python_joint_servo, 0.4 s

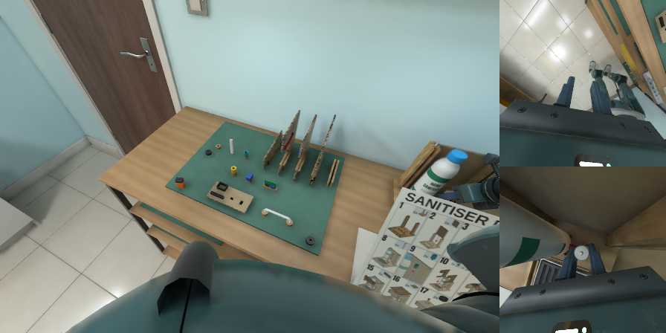R joints 47 86 -95 60 148 -26 124, 350 -697 72, 46 -5 -88, -11 -99 0, 22. L joints 144 82 -117 125 111 -108 44, 308 350 416, 0 0 -100, 0 -100 0, 31. Torso joints 488. Base. Head -12 48. Camera 106 -16 634, 65 -14 -74, -21 -98 0
right.servo_j([0.812, 1.493, -1.662, 1.041, 2.584, -0.462, 2.167])
right.gripper.move(0.022)
left.servo_j([2.510, 1.439, -2.039, 2.182, 1.936, -1.883, 0.773])
left.gripper.move(0.031)
torso.move(0.488)
base.move(0.000, 0.000, 0.000)
head.move(-0.209, 0.839)

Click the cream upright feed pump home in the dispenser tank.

right.servo_j([0.810, 1.493, -1.661, 1.041, 2.589, -0.461, 2.163])
right.gripper.move(0.033)
left.servo_j([2.509, 1.439, -2.040, 2.183, 1.935, -1.883, 0.773])
